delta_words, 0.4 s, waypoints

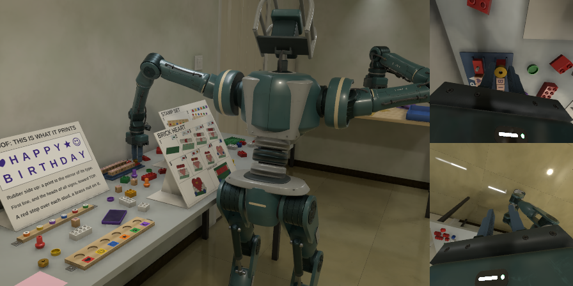R 653 288 1656, 0 100 1, 6 1 -100, 31. L -348 589 1816, -2 100 -1, 76 1 -65, 27. Base. Camera 633, 1 27 96, 100 -2 0

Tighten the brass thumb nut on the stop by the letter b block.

R right 0 L right 1 down 1 near 3 cw 31 close 5 B500500500
